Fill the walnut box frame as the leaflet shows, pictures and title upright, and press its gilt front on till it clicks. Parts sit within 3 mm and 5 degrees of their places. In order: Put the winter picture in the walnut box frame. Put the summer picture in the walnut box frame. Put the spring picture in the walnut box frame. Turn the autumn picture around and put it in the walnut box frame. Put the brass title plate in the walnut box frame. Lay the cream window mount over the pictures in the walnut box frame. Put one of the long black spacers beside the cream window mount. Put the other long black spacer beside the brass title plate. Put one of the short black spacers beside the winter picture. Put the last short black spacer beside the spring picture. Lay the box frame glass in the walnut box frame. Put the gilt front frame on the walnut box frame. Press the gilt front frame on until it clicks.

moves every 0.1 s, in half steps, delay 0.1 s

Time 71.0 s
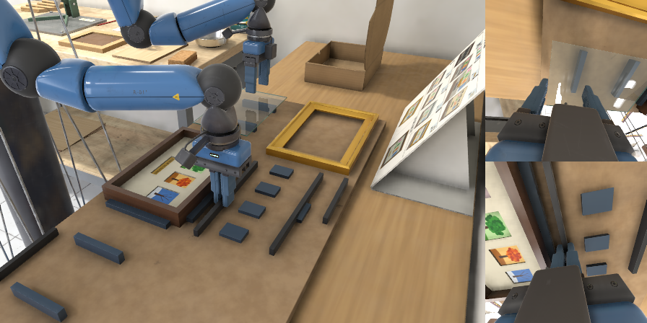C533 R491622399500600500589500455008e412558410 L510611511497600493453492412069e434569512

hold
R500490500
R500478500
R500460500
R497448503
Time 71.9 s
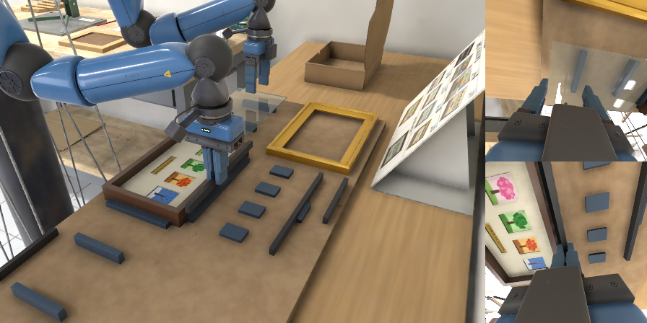C533 R487611403501600501589500454008e409560411 L510611511496600493453492412069e434569512

R453502545
R473504526
R490504510
hold
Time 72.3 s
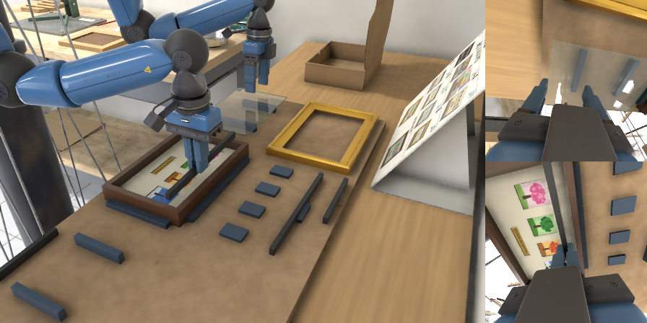C533 R478611412501600502588500453008e399565415 L510611511497600493453492412069e434569512

hold
hold
hold
hold
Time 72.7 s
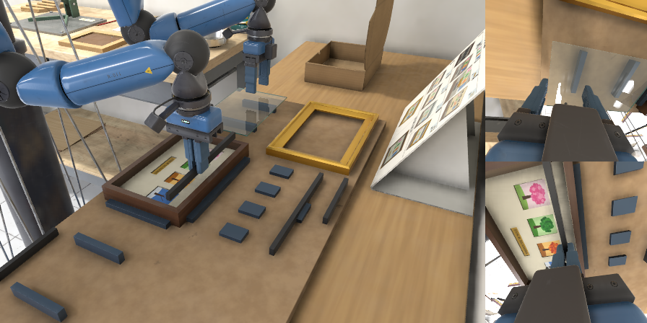C533 R478611412501600502588500453008e399565415 L510611511497600493453492412069e434569512

hold
hold
hold
R500504500500500498500
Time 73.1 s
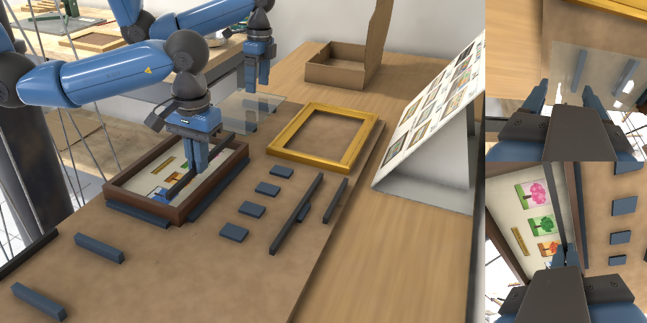C533 R478611412501600502588500453008e399565415 L510611511497600493453492412069e434569512

R500510500
R500510500
R498508500
R497504497
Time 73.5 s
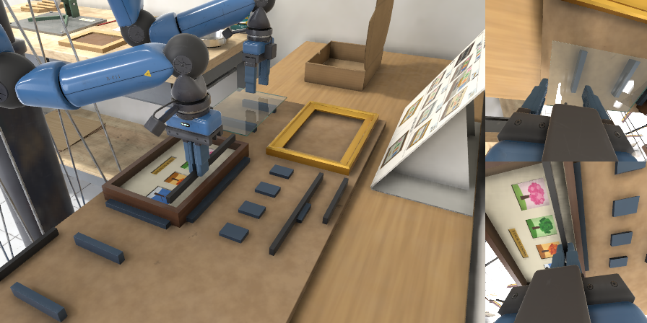C533 R479613412502600502588499453008e398565415 L510611511497600493453492412069e434569512

R497502495
R497502495
R498504498
R500508500
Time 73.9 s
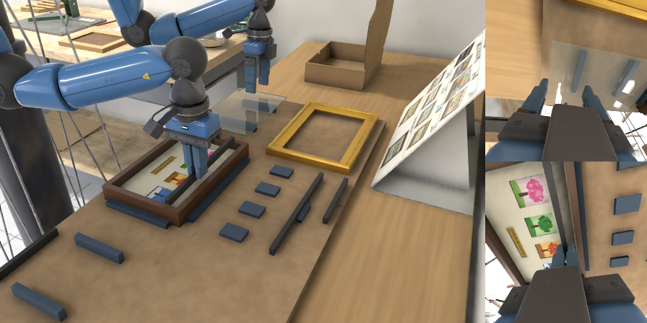C533 R478614411502600502588499453008e398565414 L510611511497600493453492412069e434569512

R500512500
R500514500
R500514500498500500500
R500508502497500503500
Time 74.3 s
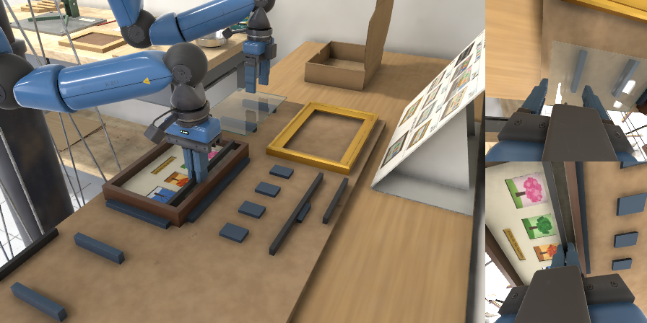C533 R478617411501600502588500453008e398565415 L510611511497600493453492412069e434569512

R500504502
R500502502498500500500
hold
hold
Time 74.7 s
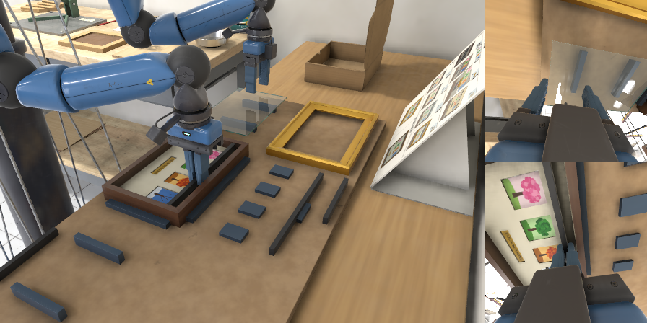C533 R478618411500600500588500453008e398565415 L510611511497600493453492412069e434569512

R500500500500500500506
hold
hold
R500498500
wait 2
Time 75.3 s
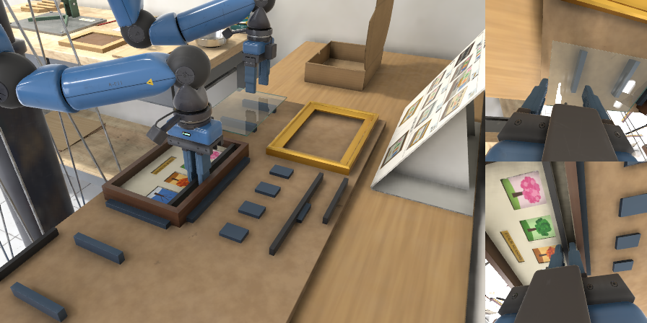C533 R478618411500600500588500453014e398565415 L510611511497600493453492412069e434569512

R500498500
R500490500
R498482500
R493482504
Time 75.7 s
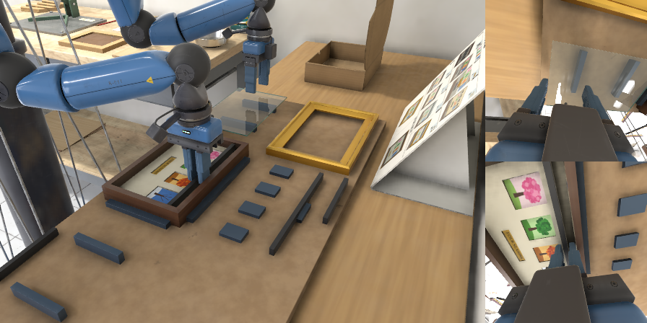C533 R478616411500600500588500453014e398565415 L510611511497600493453492412069e434569512

R485488507
R474494514
R469498517
R478510511
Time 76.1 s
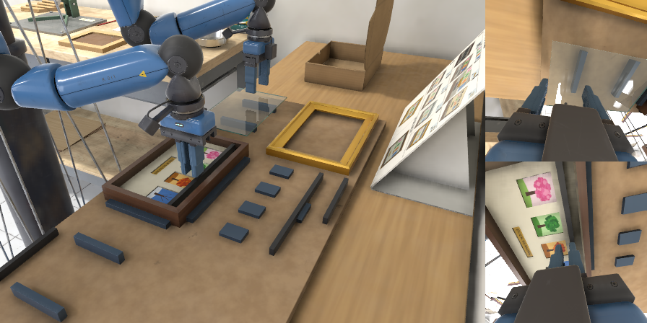C533 R474614414500600500588500453014e396566416 L510611511496600493453492412069e434569512

R491518504
R498520500
R504516499
R513508493
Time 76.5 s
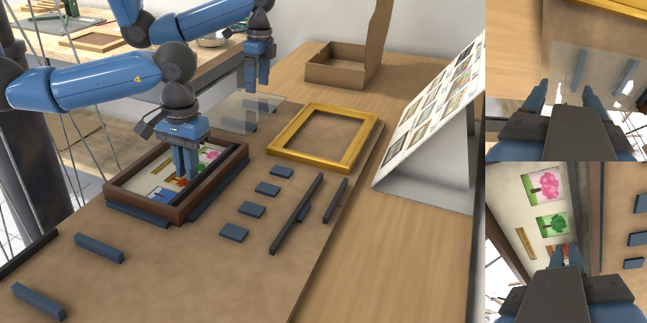C533 R472618414500600500588500453014e392567416 L510611511497600493453492412069e434569512

R520500489
R520498489
R518498490
hold
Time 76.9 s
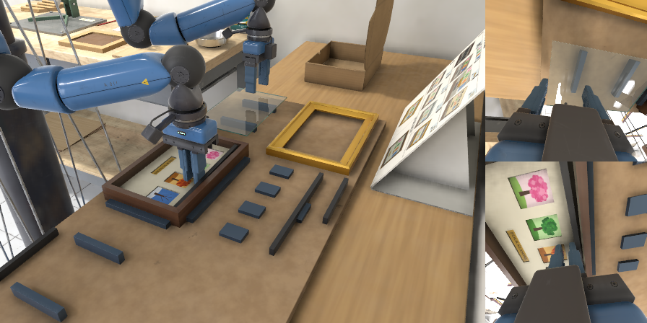C533 R476618412500600500588500453014e396566415 L510611511497600493453492412069e434569512

R500500500
hold
hold
hold
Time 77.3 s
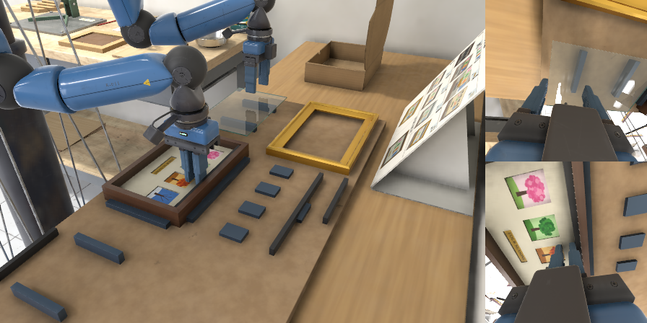C533 R477618412500600500588500453014e397565415 L510611511497600493453492412069e434569512

R500488500
R500476500500500500508
R505466497
R514462491500500498500
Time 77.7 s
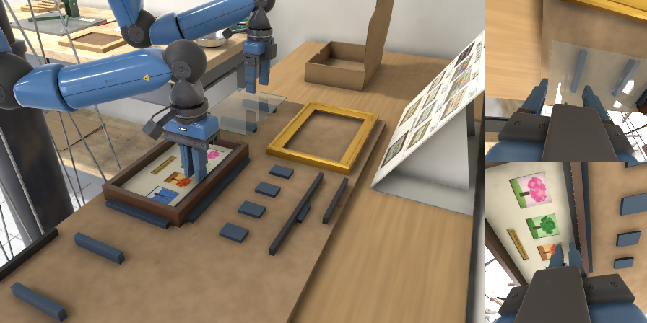C533 R477615412500600500588500453014e397565415 L510611511497600493453492412069e434569512

R542474475501500494500
R571492458500500490500
R587500448497500486500
R594500443497500484500
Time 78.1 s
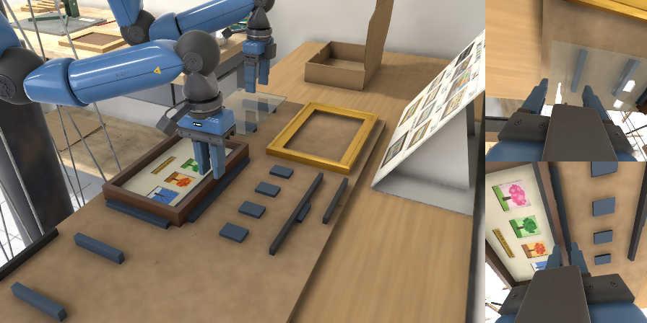C533 R488610405506600499588494453022e404562413 L510611511497600493453492412069e434569512

R597498440497500484500
R596498442497500484500
R594498443496500482500
R590498445497500484500
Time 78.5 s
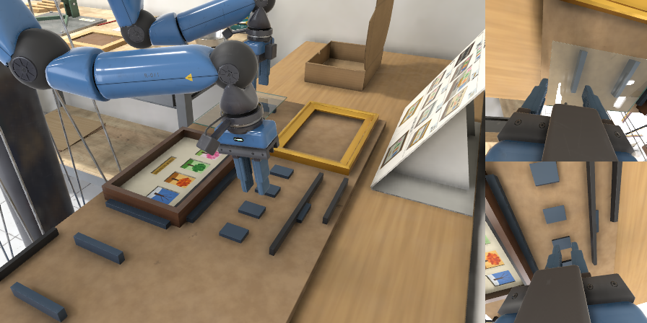C533 R509611392517599497587484453022e418553408 L510611511497600493453492412069e434569512

R571506458497500488500
R547514473498502490500
R522520487
R505520497
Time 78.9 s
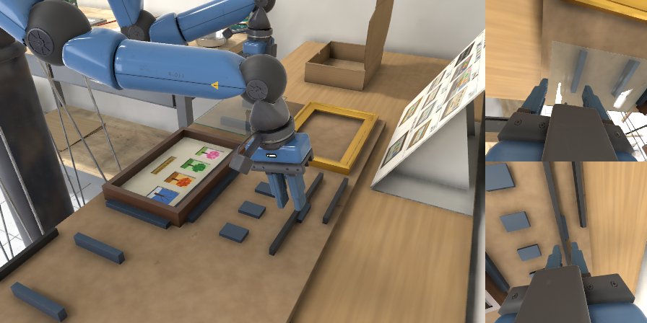C533 R522613384524597495585476453022e431541403 L510611510497600493453492412069e434569512

R498514500
R498506502
hold
R500500500
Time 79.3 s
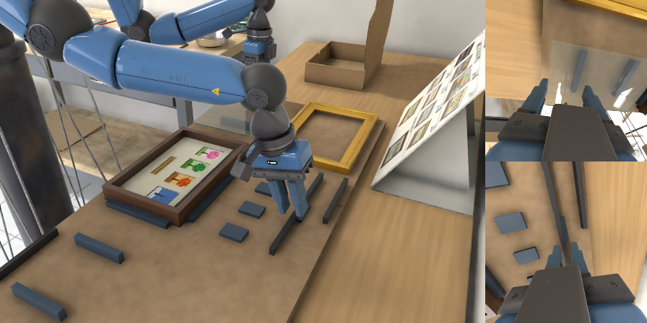C533 R522615384525597495585476453022e432540402 L510611511497600493453492412069e434569512

hold
hold
hold
R500490500
R498482498
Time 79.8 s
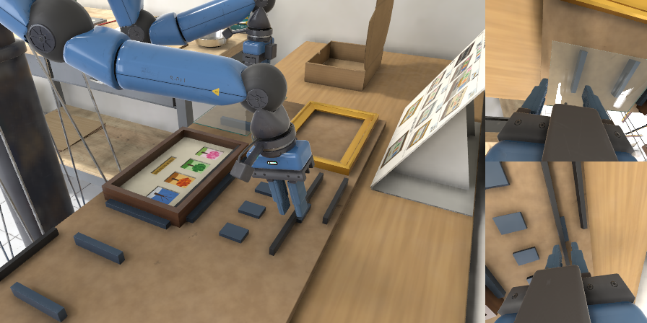C533 R523615384525597495585476453022e432540403 L510611511497600493453492412069e434569512

R491486488499498504500
R485496479500498508500
R490506484
R496516493
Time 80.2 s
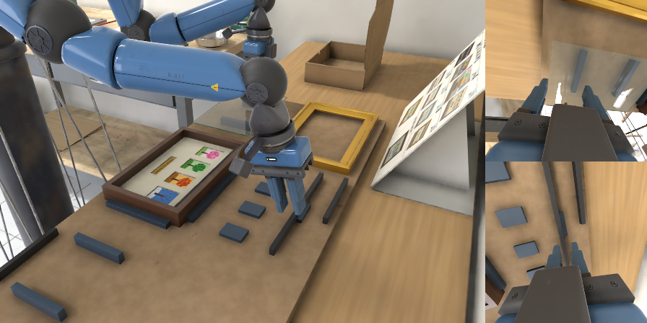C533 R521613382522597495586478454022e431540401 L510611511497600493453492412069e434569512

R500512498
hold
hold
hold
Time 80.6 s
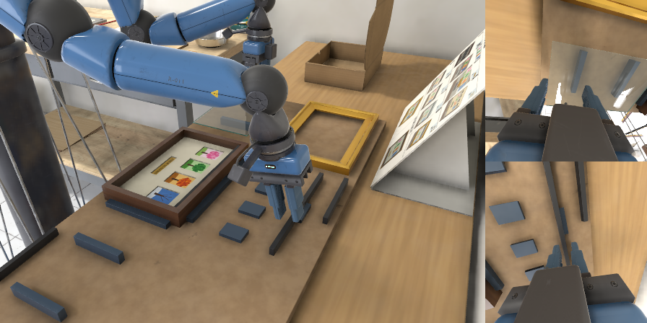C533 R521615381521598495586479454022e432539401 L510611511497600493453492412069e434569512

hold
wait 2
R500504500
R498512500
R498522500
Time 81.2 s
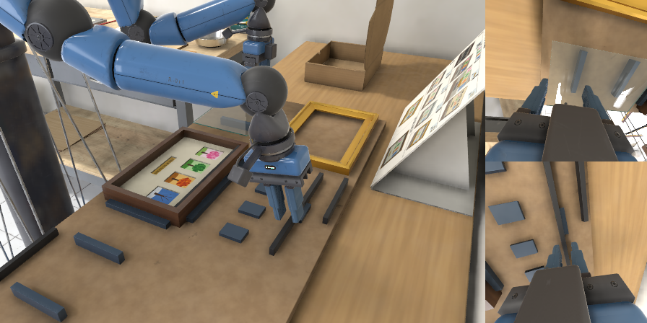C533 R520616381521598495586479454022e432539401 L510611511497600493453492412069e434569512

R500528500500502500500
R500522500
R500512500
hold
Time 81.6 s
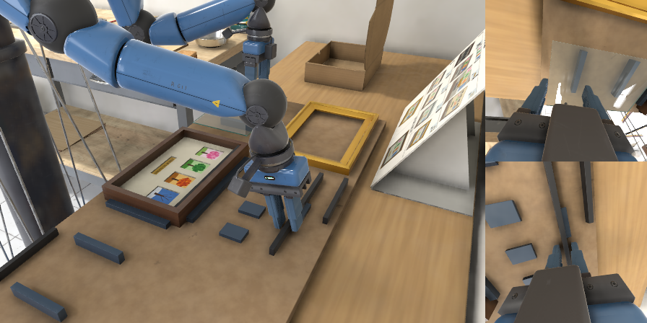C533 R520621381521598495586479453022e435536400 L510611511497600493453492412069e434569512

hold
R498498500500500500484
R498500500
hold
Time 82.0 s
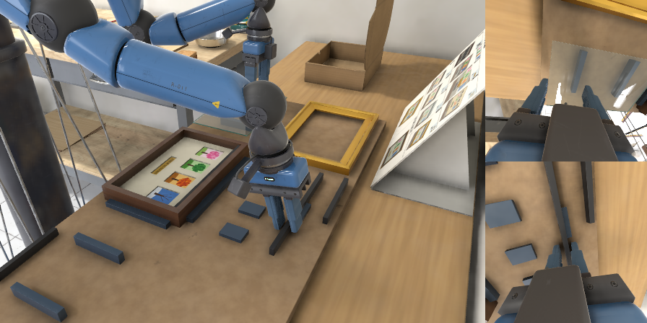C533 R520621381521598495586479453022e435535400 L510611511497600493453492412069e434569512

hold
hold
hold
hold
hold
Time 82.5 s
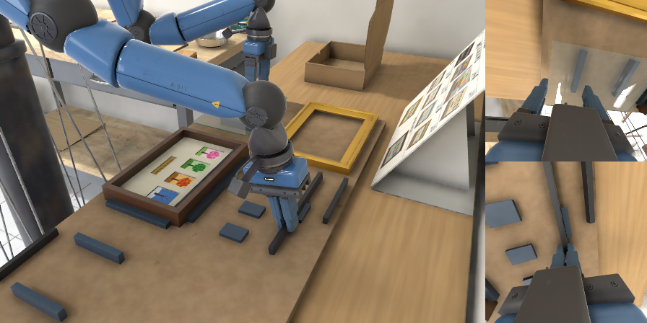C533 R520621381521598495586479453008e435535400 L510611511497600493453492412069e434569512

R500490500
R500478500
R500460500500500500500
R498446500
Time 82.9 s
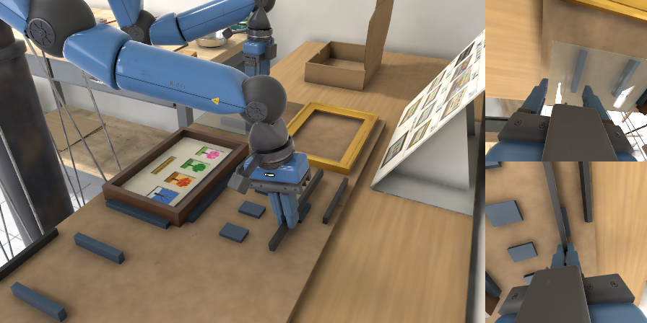C533 R520618381521598495586479453008e433537401 L510611511496600493453492412069e434569512

R489458506500500502500
R474478514
R449492528503500503500
R423498539505500505500
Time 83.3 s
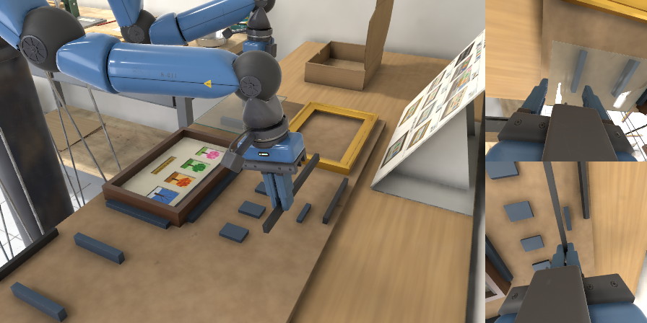C533 R516610383520598495586480453008e428544402 L510611511496600493453492412069e434569512

R408500547506500507500
R401500552504498509500
R399502553504498509500
R401502552506500507500
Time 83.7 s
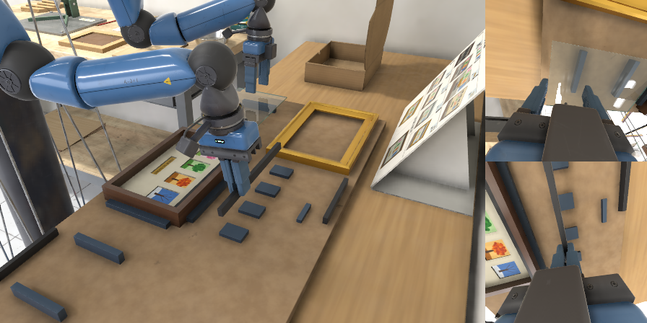C533 R496610393516599499587486453008e411558408 L510611511497600493453492412069e434569512

R401502552506500507500
R401502552506500509500
R401502552506500509500
R401502552506500509500
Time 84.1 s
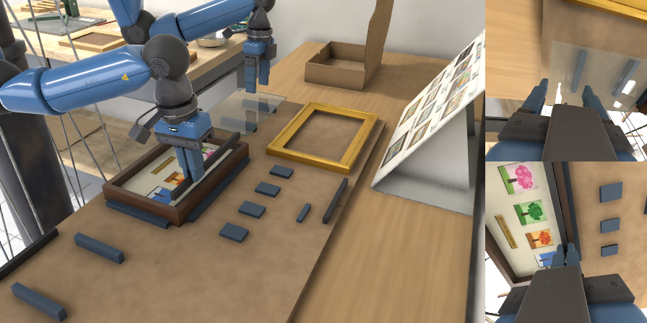C533 R475610405511599503588492453008e393567413 L510611511496600493453492412069e434569512

R401502552504498509500
R406502549504498507500
R425502539506500507500
R447504528
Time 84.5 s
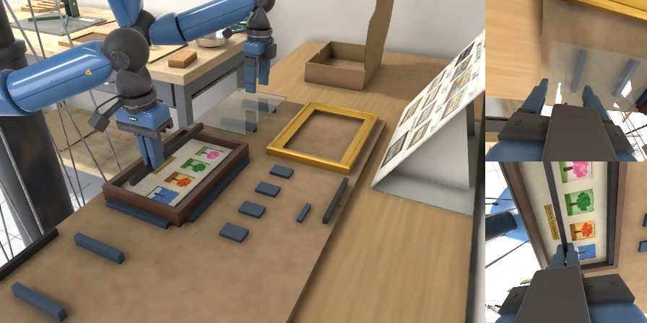C533 R454610416506600506588498453008e375571416 L510611511497600493453492412069e434569512

R473506516
R491504504500500502500
R498502500
hold
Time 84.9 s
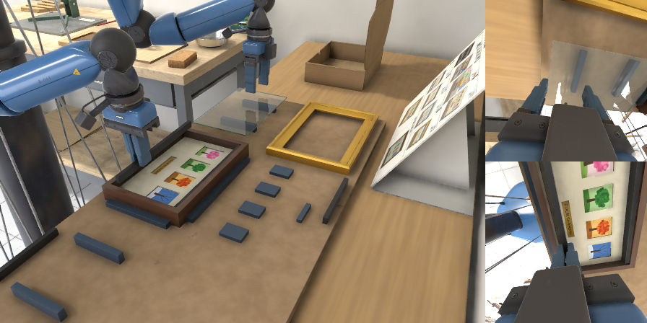C533 R449611419504600507588500453008e369571416 L510611511497600493453492412069e434569512

hold
hold
hold
R502500500
hold
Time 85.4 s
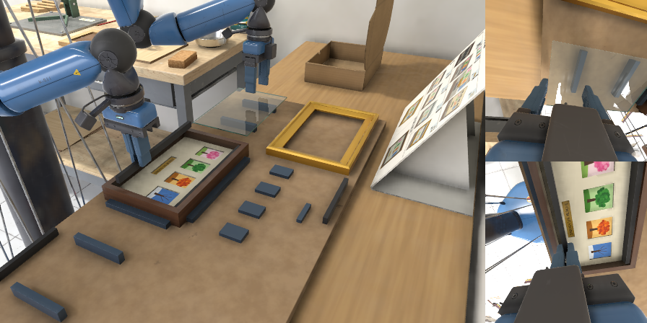C533 R449611419504600507588500453008e369571416 L510611511497600493453492412069e434569512

R502504500
R500510500
R500512500
R498510500
